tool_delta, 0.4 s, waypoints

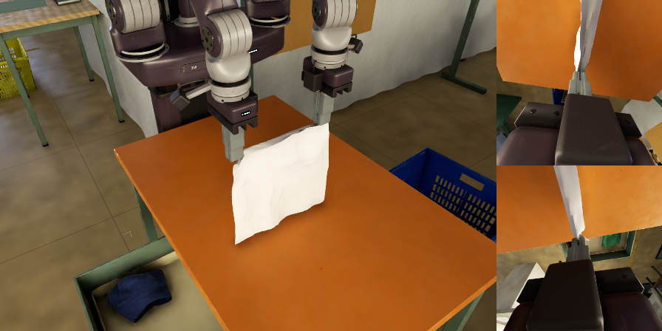R -39 432 590, 0 100 0, 53 0 -85, 2. L 144 432 709, -1 100 0, -54 -1 84, 2. Base. Camera 1481, -2 62 79, 100 3 0

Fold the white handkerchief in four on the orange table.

R500436558500500500501 L498564557501500500501 B500500500
